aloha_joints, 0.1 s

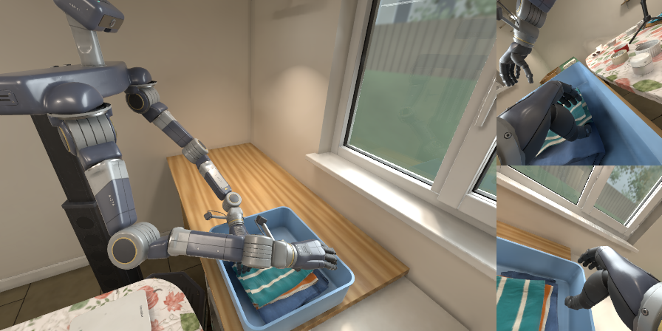R joints 48 40 -44 57 68 -40 -36, 664 -339 978, 35 24 -91, 92 8 37, 77, tips 15 1 124, 21 92 125, 4 93 125, -13 92 121, -28 94 107. L joints -14 41 -69 35 -46 26 85, 446 -232 850, 0 -46 -89, -26 86 -44, 54, tips 15 -12 124, 21 -82 125, 4 -81 125, -12 -82 122, -28 -84 109. Torso joints 728. Base. Camera 439 -789 1542, 7 88 -46, 100 -8 0
[-0.240, 0.720, -1.209, 0.603, -0.804, 0.449, 1.479, 0.56, 0.015, -0.012, 0.124, 0.021, -0.082, 0.125, 0.004, -0.081, 0.125, -0.012, -0.082, 0.122, -0.028, -0.084, 0.109, 0.843, 0.705, -0.771, 1.001, 1.182, -0.691, -0.630, 0.80, 0.015, 0.001, 0.124, 0.021, 0.092, 0.125, 0.004, 0.093, 0.125, -0.013, 0.092, 0.121, -0.028, 0.094, 0.107, 0.728, 0.000, 0.000, 0.000]

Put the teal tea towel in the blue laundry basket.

[-0.231, 0.719, -1.219, 0.617, -0.810, 0.443, 1.490, 0.57, 0.015, -0.012, 0.124, 0.021, -0.081, 0.125, 0.004, -0.081, 0.125, -0.012, -0.081, 0.121, -0.028, -0.084, 0.109, 0.843, 0.705, -0.771, 1.001, 1.182, -0.691, -0.630, 0.79, 0.015, 0.001, 0.124, 0.021, 0.092, 0.125, 0.004, 0.093, 0.125, -0.013, 0.092, 0.121, -0.028, 0.094, 0.107, 0.728, 0.000, 0.000, 0.000]
